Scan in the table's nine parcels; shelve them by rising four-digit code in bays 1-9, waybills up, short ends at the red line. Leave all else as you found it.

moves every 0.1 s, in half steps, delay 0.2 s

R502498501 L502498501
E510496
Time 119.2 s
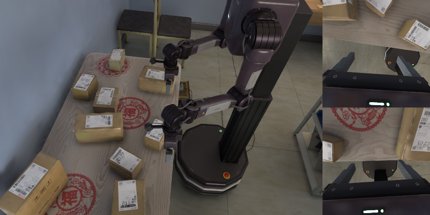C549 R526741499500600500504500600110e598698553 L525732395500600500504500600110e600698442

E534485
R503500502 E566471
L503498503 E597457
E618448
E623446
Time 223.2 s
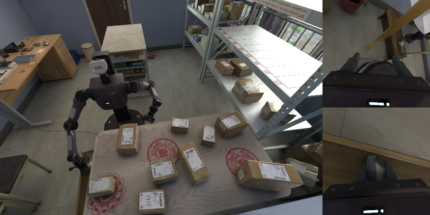C549 R298869355484598489441500581037e293753420 L452793438455567441416445501085e462745549

hold
R502498501498500499529
hold
R500500500
hold
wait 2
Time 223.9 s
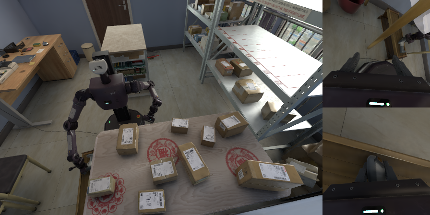C549 R298869355484598488441500580037e293753421 L452793438455567441416445501085e462745549

R499494502
R505466505
R510432511
R500416515501496502500
R487416519501488504500
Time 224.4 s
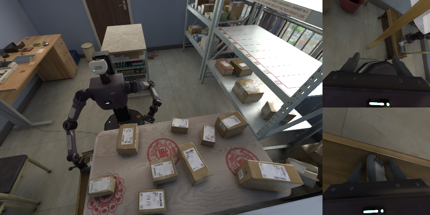C549 R299866356484598488441500581066e290752422 L452793438455567441416445501085e462745549

R469426525502478509500 L496500499499502498500
R457440530501470511488e443448520 L486502496497506495469
R465456530501468511500 L473506493497512489500
R480468530503466513500 L460510487494516484500
R494478531503466513500 L450514485492520481500
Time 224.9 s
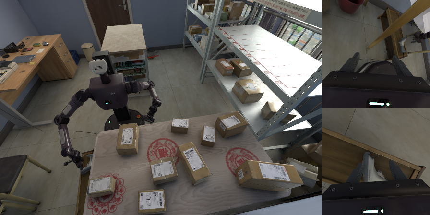C549 R293845361480597485429496570066e273741428 L451793437455568441415447503085e462745549

R500482531501466513500 L446514484493522480500
R505482530501466513500 L442514483492524477500
R506484531503468513500 L439516480490524475500
R506486531501468513500 L439516480492524475500
R508486531501466513500 L441516482492526477500
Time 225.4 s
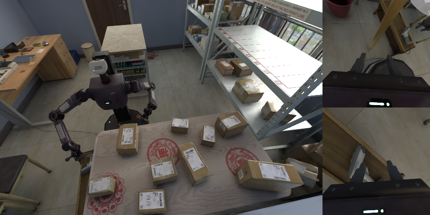C549 R291839370475594479411486544054e266733432 L437797433457572445410464524054e464749545

R509486529501466513500 L441516482490526477500
R509486529501466511500 L439516480490524477500
R511486530501466511500 L439516480492524475500
R511486530503468513500 L439516480492526475500
R509486529501468513500 L441514480490526477500
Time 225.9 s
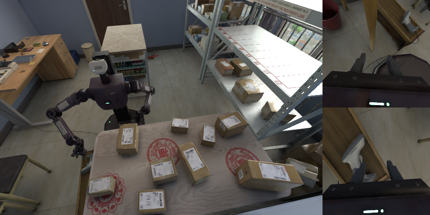C549 R294835378472592472404474513054e262727435 L420802427462577448413489547054e464757537

R509486529501466513500 L441514480490524477500
R509484529501466513500 L439514480492524477500
R511486530501466513500 L439516480492526477500
R511486530501466513500 L440516478490526477500
R511486530501466513500 L441516480490524477500
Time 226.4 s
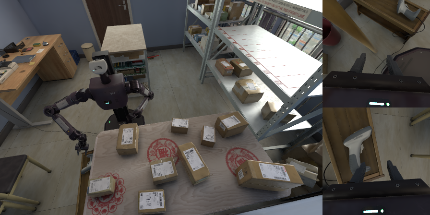C549 R296832386471589464409463482054e259722438 L403807421468581451427512567054e460765527

R513486530501466513500 L441514480490524477500
R511486530501466513500 L441514480492526475500
R511486530501466513500 L439514480492526475500
R513486530501466513500 L439514482490526477500
R513486530501466513500 L441514480490526477500
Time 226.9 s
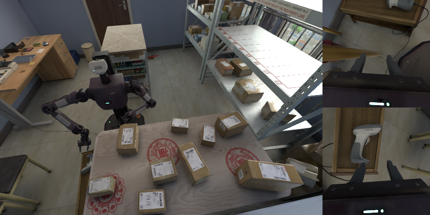C549 R299829393473586457423454456054e256716441 L388811415475583450448532579054e467770502

R513486530499466512500 L439514480492526477500
R511486530499466512500 L437514479492526477500
R511484530501466513500 L439514480492524477500
R513484530501466513500 L439514480492524477500
R513486528501466513500 L439514480492526477500
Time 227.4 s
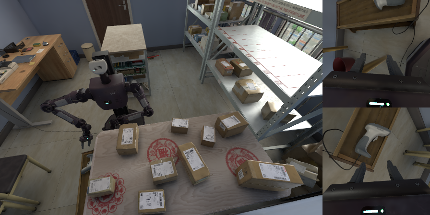C549 R303825402479584449449446432054e255713443 L369816408483584448481549585054e461771473

R513488530501466513500 L439512480492526477500
R511486528499468512500 L443512481492524477500
R508490519498480508500 L464506488495516486500
R502496507499492504500 L488500497499506496500
hold
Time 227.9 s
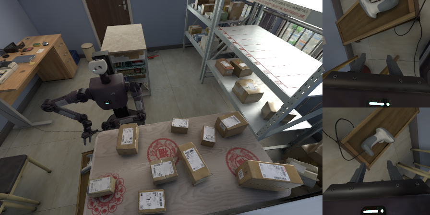C549 R306821410487582445480443420054e255713445 L352820402490582444513557581054e445768457

hold
hold
hold
R501498502 L502500501
hold
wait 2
